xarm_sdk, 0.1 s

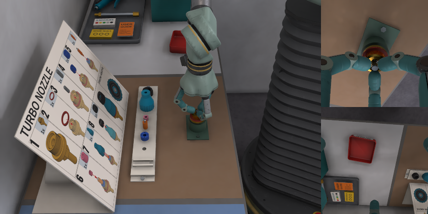R 446 81 1057, 0 0 -100, 0 100 0, 142, tips 0 -82 147, 71 41 147, -71 41 147. L 339 437 840, 0 0 -100, -21 -98 0, 12, tips 0 14 132, 12 -7 132, -12 -7 132. Base. Camera 79 1107 1526, 36 -64 -68, -89 -46 -4
right.set_servo_cartesian([445.7, 81.5, 1056.6, -179.9, -0.2, 179.9])
right.set_gripper_position(850)
right.move_thumb(0.0, -81.8, 146.7)
right.move_index(70.7, 40.8, 146.7)
right.move_middle(-70.7, 40.8, 146.7)
left.set_servo_cartesian([338.5, 436.7, 839.6, 180.0, 0.1, -12.2])
left.set_gripper_position(72)
left.move_thumb(0.0, 14.1, 132.1)
left.move_index(12.5, -6.8, 132.3)
left.move_middle(-12.1, -6.7, 132.1)
base.move(0.0, 0.0, 0.0)

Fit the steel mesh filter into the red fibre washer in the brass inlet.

right.set_servo_cartesian([445.7, 81.5, 1056.6, -179.9, -0.1, 179.9])
left.set_servo_cartesian([339.5, 436.2, 848.0, 180.0, 0.1, -12.2])
left.set_gripper_position(22)
left.move_thumb(0.0, 9.7, 132.8)
left.move_index(8.8, -4.4, 132.8)
left.move_middle(-8.7, -4.4, 132.8)
